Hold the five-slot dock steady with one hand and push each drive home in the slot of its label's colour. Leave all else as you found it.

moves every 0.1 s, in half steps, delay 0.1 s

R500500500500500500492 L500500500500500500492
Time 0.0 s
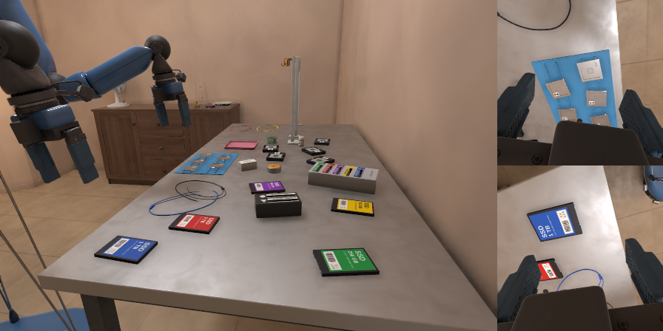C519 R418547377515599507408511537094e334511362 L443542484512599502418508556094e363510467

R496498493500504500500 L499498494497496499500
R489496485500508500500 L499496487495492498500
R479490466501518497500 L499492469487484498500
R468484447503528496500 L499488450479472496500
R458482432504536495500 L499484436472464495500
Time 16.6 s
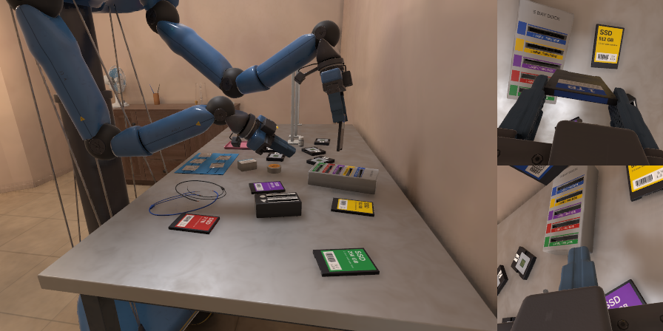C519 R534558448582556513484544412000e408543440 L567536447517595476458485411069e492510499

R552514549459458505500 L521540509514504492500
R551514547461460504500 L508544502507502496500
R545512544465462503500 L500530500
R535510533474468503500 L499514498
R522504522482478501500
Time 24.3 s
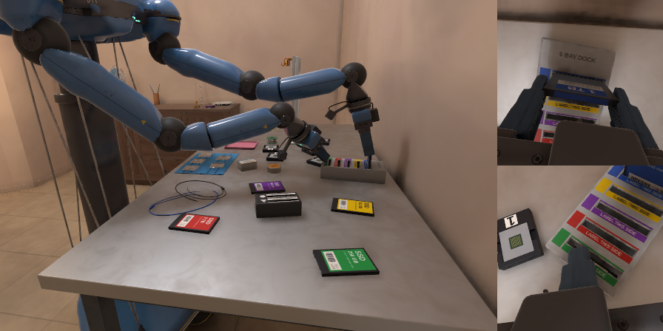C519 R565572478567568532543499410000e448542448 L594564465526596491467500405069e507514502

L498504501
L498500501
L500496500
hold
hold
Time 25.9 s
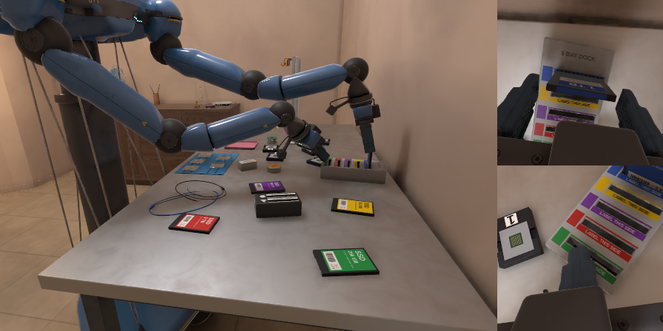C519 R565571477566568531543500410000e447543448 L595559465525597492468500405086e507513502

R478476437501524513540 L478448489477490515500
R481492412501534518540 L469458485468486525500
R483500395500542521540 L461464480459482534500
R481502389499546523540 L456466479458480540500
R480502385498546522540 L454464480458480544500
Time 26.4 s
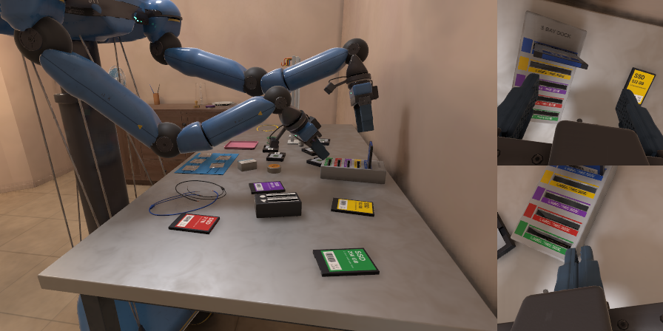C519 R559565458562577515518504402012e446545444 L588546461509595470482472406086e510511506

R479500388496546518540 L454460480460482547500
R478500391496546514540 L454460480463484548500
R481500405495542512531 L455460481466484549500
R485500428496532509500 L458462482469488547500
R492498457497520504500 L467470486476492539500
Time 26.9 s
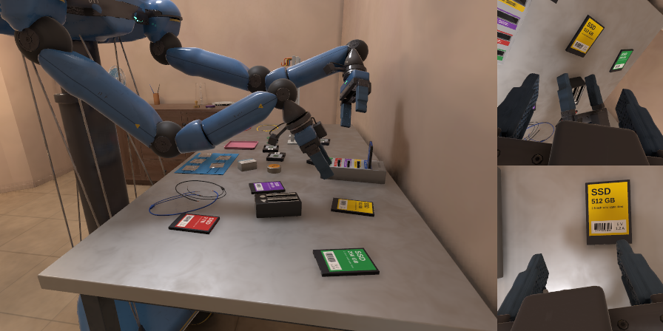C519 R553566428550586488475502403084e449542438 L575535456480576438517440422086e512510513

R496500481498508501500 L477480492483496528500
R498500497498502501500 L486488496491498517500
R500498500
R500498500
hold
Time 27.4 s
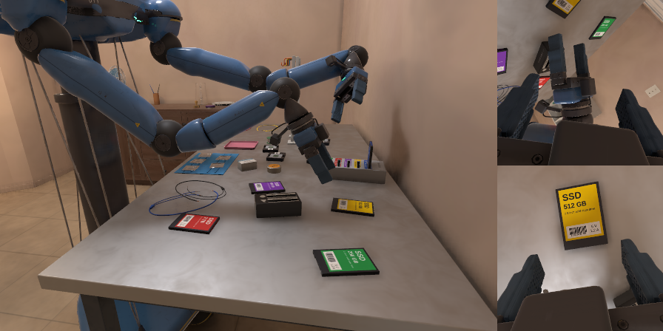C519 R552565423547587483466500406086e449542436 L570531454467561427534436431086e513510515

hold
R507508496
R517520493 L500498500
R532538484
R543554478500502500500
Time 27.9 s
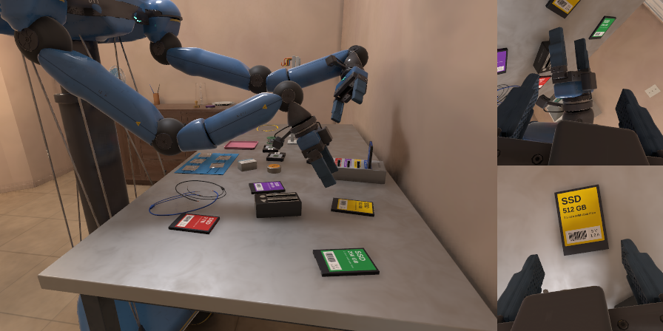C519 R555569421547587483466500406086e450541436 L570530454467561427534436431086e513510515

R545558477
R539554480502502499500
R523542487
R509528495500500500460
R503516498500500500460
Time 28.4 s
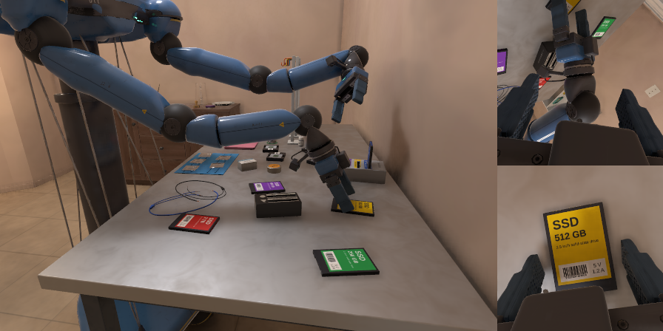C519 R565583416546587483465500406086e457531433 L570531454467561427534436431086e513510515

R502508499499500498460
R500504500
R498504501500500500460
R500504500500500500490
R500504500500500500490
R498504501501500502490
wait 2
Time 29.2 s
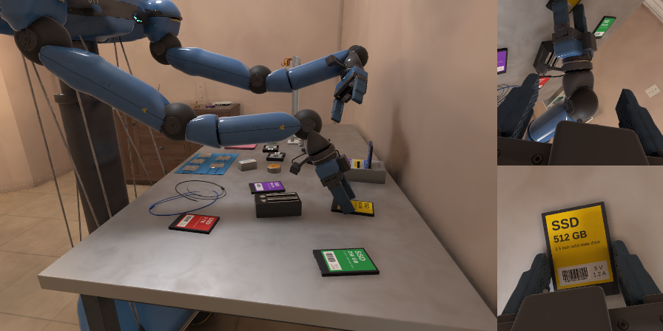C519 R565584416547587482465500406069e458530433 L570530454467561427534436431086e513510515

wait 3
R498492501
R498478501500498500500
R502458503500494496500 L498500501
R500444509498488492500 L497500499
R498444517495474487500
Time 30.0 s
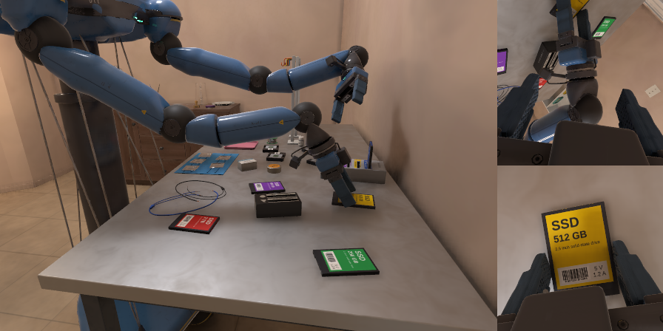C519 R565578417549586484468501405069e457532433 L570531454467561427534436431086e513510515

R499448526491462480500 L498500501498500501500
R497452531485454474500
R499452535482450469500
R499450535480452465500
R496448534478454464500
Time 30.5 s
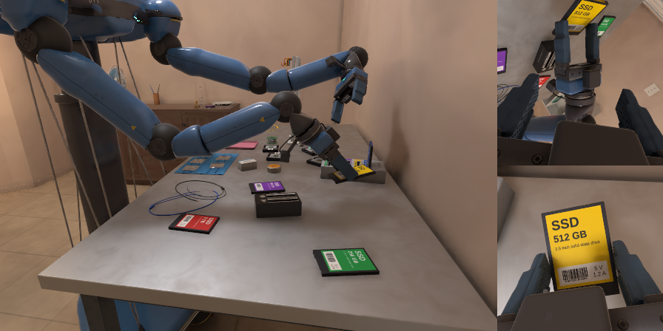C519 R565564425571571498506491401069e448543433 L570531454467560427534436432086e513510516

R494448535477456463500
R496448534476458461500
R496450534472462458500
R494450535471466457500
R493450533472470458500
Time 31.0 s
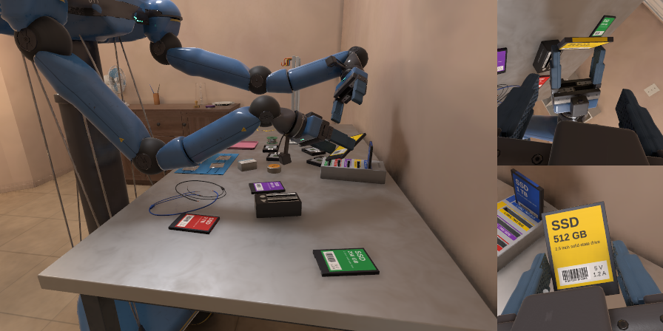C519 R563550435589542516535459416069e438552433 L570531454467560427534436432086e513510516

R493454529475474464500
R494468522482482471500
R498480513489490481500
R499490507495496491500
hold
